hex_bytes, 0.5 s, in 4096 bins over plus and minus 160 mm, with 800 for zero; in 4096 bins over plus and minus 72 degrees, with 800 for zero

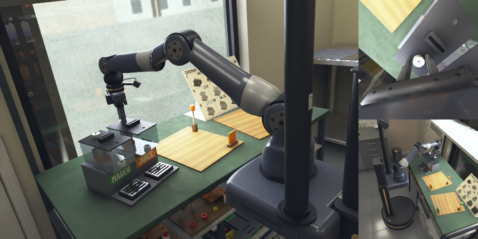R -284 400 1091, 0 100 0, 36 0 -93, 39. Base. Camera 620, -5 37 93, 99 13 0

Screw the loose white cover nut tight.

8007FF8007FB809184A61800800800
